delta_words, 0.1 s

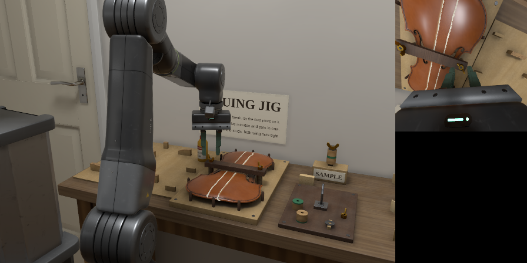R 36 411 1058, 0 100 1, -100 0 -1, 30. Base. Camera 507, 0 31 95, 100 1 0

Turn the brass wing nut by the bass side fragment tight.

R left 5 up 32 near 10 tipaway 7 ccw 1 tipleft 1 open 40
